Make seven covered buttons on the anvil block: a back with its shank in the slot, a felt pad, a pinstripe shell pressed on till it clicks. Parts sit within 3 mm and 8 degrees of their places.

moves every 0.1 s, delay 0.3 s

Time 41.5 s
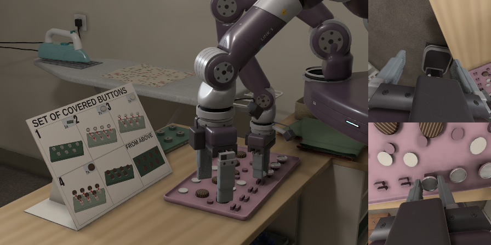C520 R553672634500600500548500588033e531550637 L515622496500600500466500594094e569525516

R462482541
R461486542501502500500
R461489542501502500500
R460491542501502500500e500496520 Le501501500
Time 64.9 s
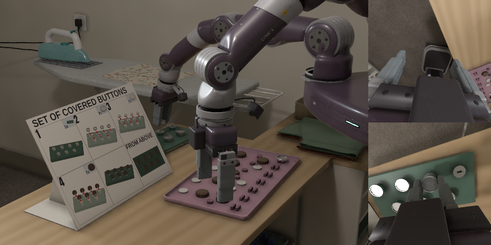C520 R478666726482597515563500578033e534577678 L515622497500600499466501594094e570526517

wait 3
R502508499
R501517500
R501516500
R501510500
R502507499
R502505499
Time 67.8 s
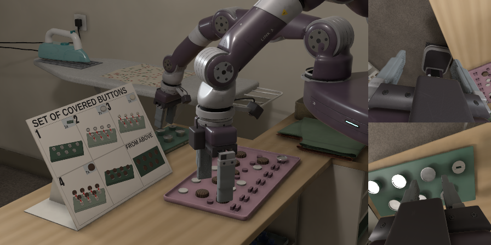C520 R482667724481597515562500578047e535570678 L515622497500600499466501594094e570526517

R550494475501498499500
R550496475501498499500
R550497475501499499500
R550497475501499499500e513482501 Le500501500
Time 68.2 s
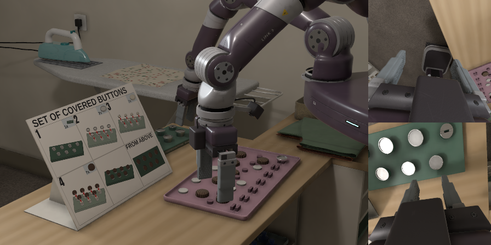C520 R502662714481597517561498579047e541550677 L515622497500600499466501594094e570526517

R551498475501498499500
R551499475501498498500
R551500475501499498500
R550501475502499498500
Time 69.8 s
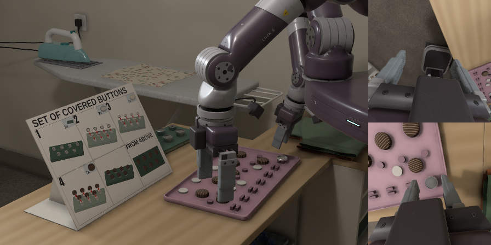C520 R575668674475596516552499585047e585551693 L516622497500600500466500594094e570526517

R501501500
hold
hold
hold
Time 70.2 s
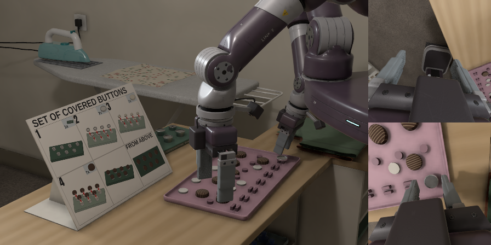C520 R576672673475596515552500585047e587555694 L515622497500600499466501594094e570526517

hold
hold
R500500500
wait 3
R503504499
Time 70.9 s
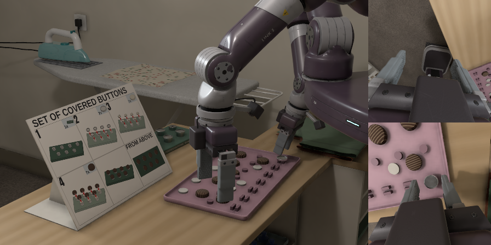C520 R576672674475596515552500585047e586556694 L515622497500600499466501594094e570526517

R504510499
R503512498
R502511499
R502510500
R501508500
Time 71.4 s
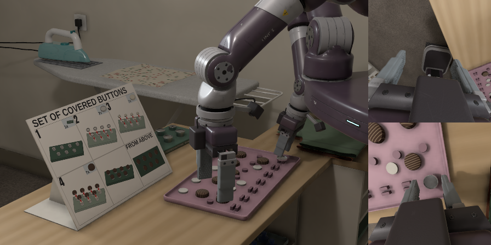C520 R577675673475596515552500585047e588560695 L516622497500600499466500594094e570526517

R501505500
R501502499
hold
hold
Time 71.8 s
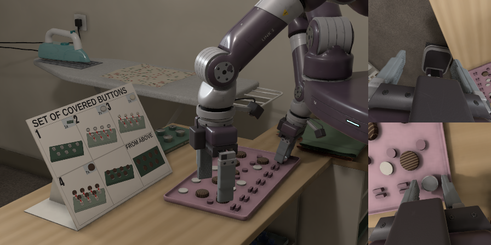C520 R577679673475596515552500585047e588563695 L515622497500600499466501594094e570526517

R501499499500500500479
hold
hold
hold
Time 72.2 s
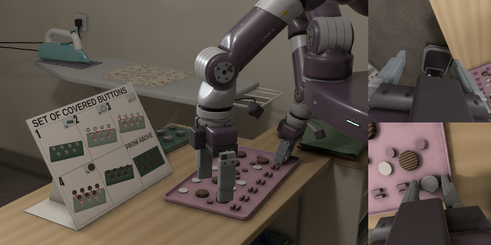C520 R577680673475596515552500585047e588564695 L515622497500600499466501594094e570526517

R501498500500500501492
R500489500
R499478501501500500500
R494471506502501498500
R486469513504501497500
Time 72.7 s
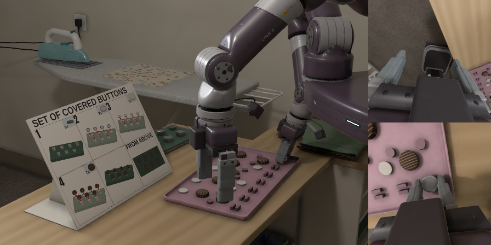C520 R577679673475596515552500585033e588564695 L515622497500600499466501594094e570526517

R475472522505502495500
R466476529506502494500
R460481532504502495500
R457485533503502498500
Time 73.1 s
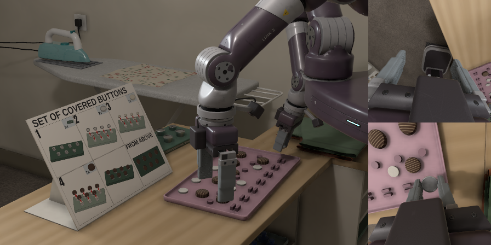C520 R574669676477596518553496585033e581551692 L516622497500600499466501594094e570526517

R456488533501502500500
R456490533499502502500
R456492533
R456494532499501502500
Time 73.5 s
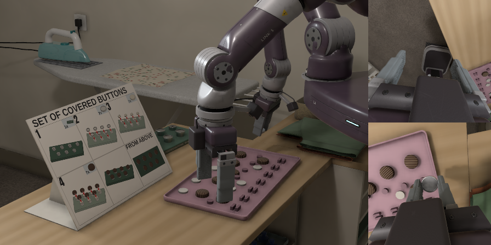C520 R558661689485596524555488582033e563538681 L515622497500600499466501594094e570526517

R455495532499501502500
R456496532500501502500
R457497533500501502500
R456498533500501502500
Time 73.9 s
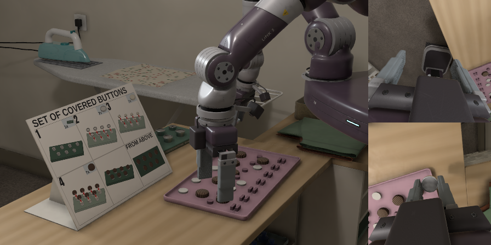C520 R539657703483596523558490581033e556535679 L515622497500600499466501594094e570526517

R456499532499501502500
R456501531499502503500
R456503531499501503500
R456505531499501503500
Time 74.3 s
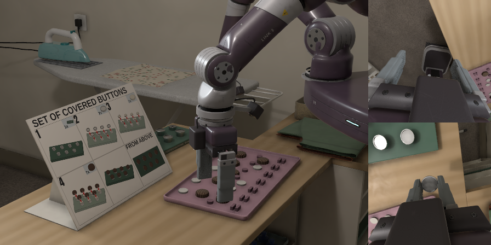C520 R518656719482596522559493580033e549543681 L515622497500600499466501594094e570526517

R460506529499501503500
R465509526499502503500
R474512521
R482514514500501502500
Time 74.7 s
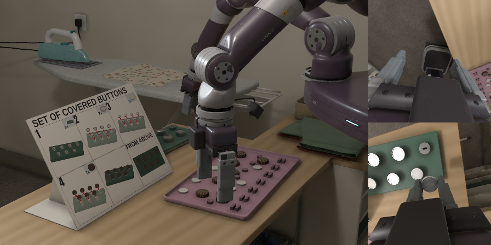C520 R501658731480596519561497579033e544554683 L515622497500600499466501594094e570526517

R491513507
R499512502
R502508500
R502504500
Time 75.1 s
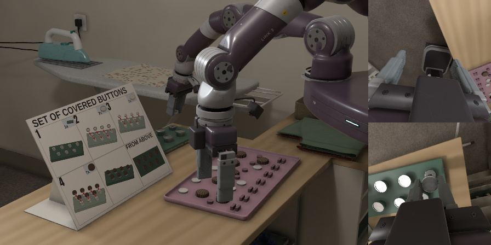C520 R489662740478596518562500578033e541573685 L515622497500600499466501594094e570526517

hold
hold
hold
hold
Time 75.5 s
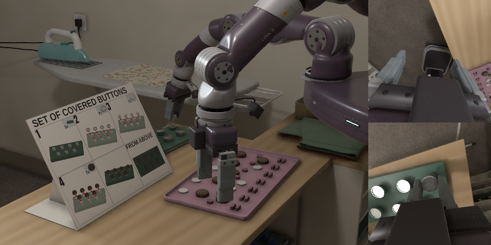C520 R488666741477596518562500578033e541578685 L515622497500600499466501594094e570526517

hold
R502498499
hold
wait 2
R502507499
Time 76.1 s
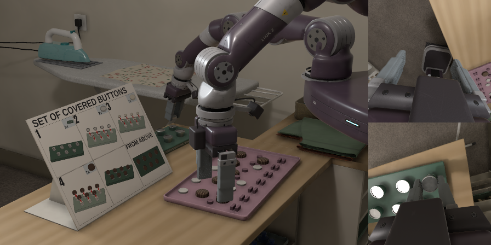C520 R488667741477596518562500578033e541578685 L515622497500600499466501594094e570526517

R503515498
R503515499
R502509500
R501506499
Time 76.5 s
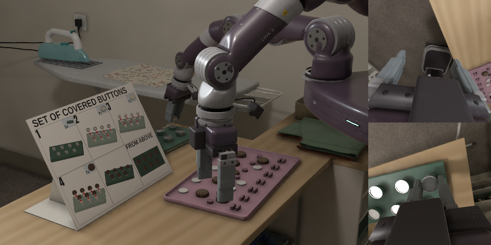C520 R488669741477596518562500578033e541579685 L515622497500600499466501594094e570526517

R501506499
R501505499
R502503499
hold
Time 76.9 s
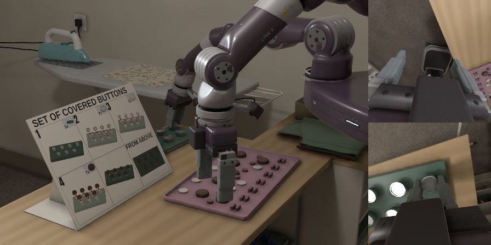C520 R488673741477596518562500578033e542584685 L515622497500600499466501594094e570526517

hold
R502499499500500500514
hold
hold
